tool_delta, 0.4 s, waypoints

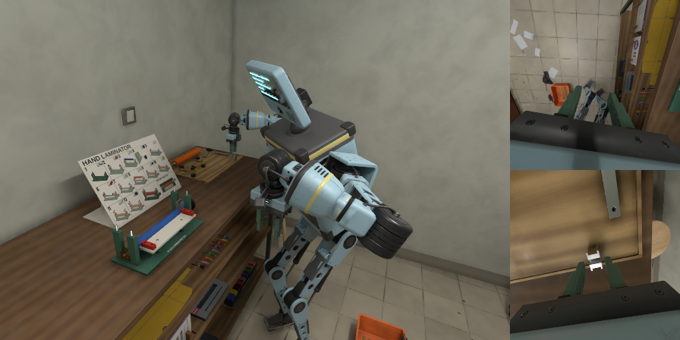R -103 647 1728, -1 100 1, 39 -1 92, 35. L 66 499 696, 0 100 0, -80 0 60, 48. Base. Camera 719, 2 41 91, 100 -5 0

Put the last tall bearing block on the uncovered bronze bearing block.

R498500532500500500500 L500500500 B500500500
